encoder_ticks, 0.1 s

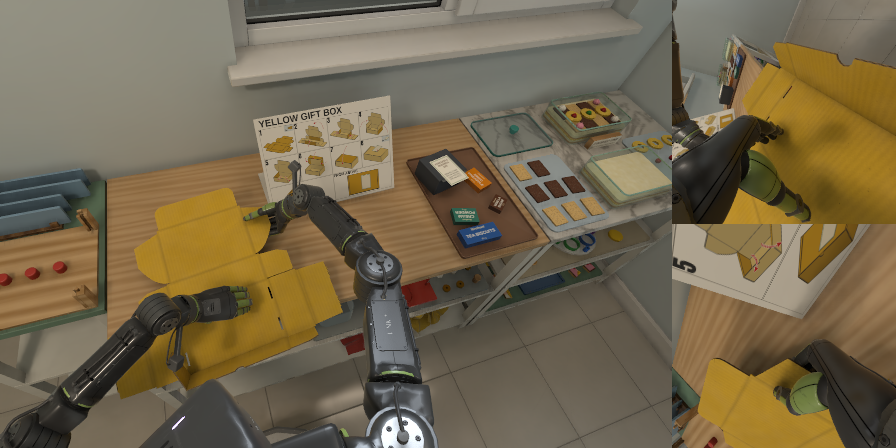R joints 76 22 -86 37 118 -52 90, 698 -111 90, 20 94 -27, 29 -32 -90, 0, tips 15 41 123, 18 53 125, 4 52 124, -13 51 122, -27 53 109. L joints 45 27 -57 105 56 -65 -45, 467 4 50, 43 -1 -90, 11 99 5, 96, tips 15 13 123, 21 -105 124, 4 -107 125, -13 -106 122, -28 -104 102. Torso joints 392. Base. Camera 41 -79 980, 53 -24 -82, -32 -95 7
2908,2296,1064,2474,3391,1458,3072,0,15,41,123,18,53,125,4,52,124,-13,51,122,-27,53,109,2554,2353,1402,3240,2685,1313,1531,96,15,13,123,21,-105,124,4,-107,125,-13,-106,122,-28,-104,102,392,0,0,2048

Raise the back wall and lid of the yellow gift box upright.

2908,2296,1063,2475,3390,1460,3076,0,17,66,111,19,35,117,4,48,122,-12,47,120,-27,53,109,2554,2353,1402,3240,2685,1313,1531,96,15,13,123,21,-106,124,4,-107,125,-13,-106,122,-28,-104,102,392,0,0,2048
